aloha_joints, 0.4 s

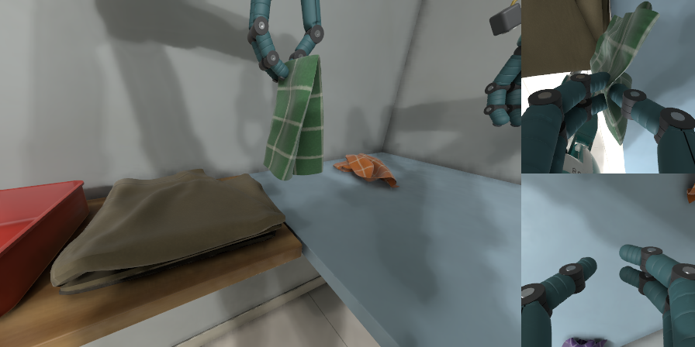R joints 121 81 -95 95 108 -84 38, 518 -315 159, -1 -1 -100, 100 -1 -1, 21, tips 0 -19 146, 12 18 146, -12 18 147. L joints 129 48 -84 93 -67 89 7, 472 33 221, -1 -1 -100, 42 -91 1, 0, tips 0 10 145, 12 -5 146, -12 -5 146. Torso joints 425. Base. Head 10 22. Camera 193 16 176, 91 16 -38, 17 -98 0
[2.258, 0.838, -1.460, 1.632, -1.161, 1.554, 0.130, 0.00, 0.000, 0.010, 0.145, 0.012, -0.005, 0.146, -0.012, -0.005, 0.146, 2.106, 1.409, -1.662, 1.666, 1.880, -1.475, 0.664, 0.16, 0.000, -0.019, 0.146, 0.012, 0.018, 0.146, -0.012, 0.018, 0.147, 0.425, 0.000, 0.000, 0.000, 0.174, 0.385]

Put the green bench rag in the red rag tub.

[2.259, 0.835, -1.461, 1.630, -1.161, 1.556, 0.131, 0.00, 0.000, -0.019, 0.128, 0.012, 0.017, 0.134, -0.012, 0.017, 0.134, 2.105, 1.412, -1.662, 1.669, 1.879, -1.472, 0.664, 0.16, 0.000, -0.020, 0.146, 0.012, 0.019, 0.147, -0.012, 0.019, 0.147, 0.425, 0.000, 0.000, 0.124, 0.175, 0.385]
